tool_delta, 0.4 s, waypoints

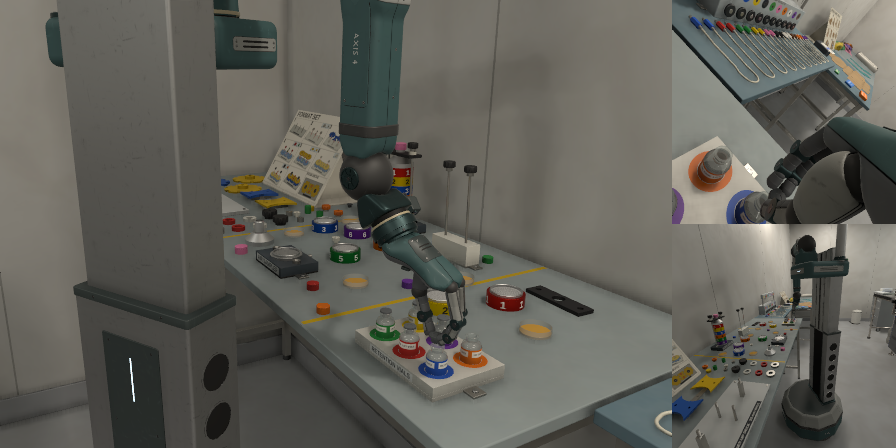R 144 358 743, 7 100 4, 66 -1 -75, 11, tips 15 35 124, 23 59 124, 6 62 126. Base. Camera 444, 0 27 96, 100 -1 0

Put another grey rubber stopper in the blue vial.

R503500506500500499489t499507498i500499500m500493498 B500500500
